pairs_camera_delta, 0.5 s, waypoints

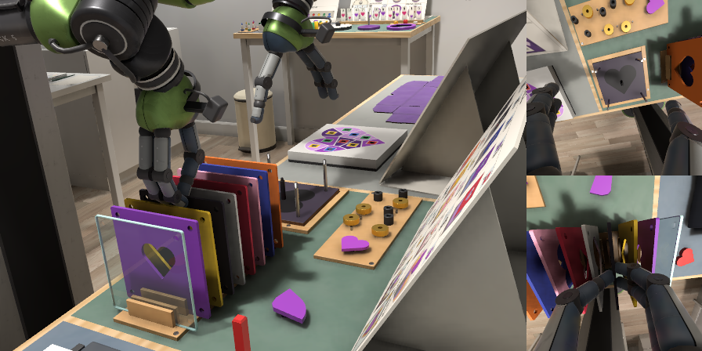R -107 23 736, 5 95 30, -49 29 -82, 0, tips 0 -7 144, 12 7 146, -12 7 146. L 51 -116 952, 11 93 35, -74 31 -60, 126, tips 0 82 142, 12 -81 143, -12 -81 143. Base. Camera 414, -8 -93 -36

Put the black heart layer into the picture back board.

R: position x=-7 y=-134 z=-43 rotation rx=+1.4 ry=-1.7 rz=-1.6 thumb thumb_x=+0 thumb_y=+25 thumb_z=-15 index index_x=+0 index_y=-21 index_z=-12 middle middle_x=+0 middle_y=-21 middle_z=-12 | L: position x=-20 y=+0 z=-11 rotation rx=-13.8 ry=+16.8 rz=-6.7 thumb thumb_x=+0 thumb_y=+0 thumb_z=+0 index index_x=+0 index_y=+0 index_z=+0 middle middle_x=+0 middle_y=+0 middle_z=+0 | base forward=+0 left=+0 turn_left=+0.0
